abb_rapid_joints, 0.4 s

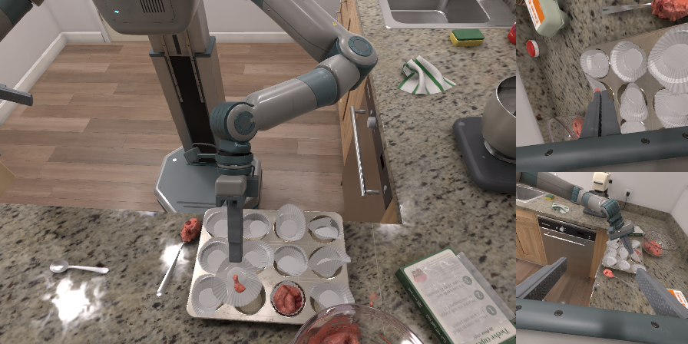R joints 61 32 -33 94 -68 83 -45, 616 -70 319, -11 89 -44, 99 14 4, 128. L joints 56 51 -59 106 -140 73 -39, 742 329 98, 65 1 -76, -76 -1 -65, 1. Torso joints 796. Camera 984 425 693, -60 -9 -80, -9 99 -5
T_ROB_R: MoveAbsJ [60.6,32.4,-33.5,94.1,-68.3,83.5,-45.4], vmax, fine, tool0;
T_ROB_R: g_MoveTo 128.0;
T_ROB_L: MoveAbsJ [56.4,50.7,-58.6,106.2,-140.2,72.8,-38.8], vmax, fine, tool0;
T_ROB_L: g_MoveTo 1.4;
Set_torso [795.7];

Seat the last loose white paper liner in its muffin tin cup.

T_ROB_R: MoveAbsJ [60.6,32.4,-33.5,94.0,-68.3,83.5,-45.5], vmax, fine, tool0;
T_ROB_L: MoveAbsJ [57.8,56.0,-59.2,97.8,-120.3,56.4,-69.4], vmax, fine, tool0;
T_ROB_L: g_MoveTo 0.0;
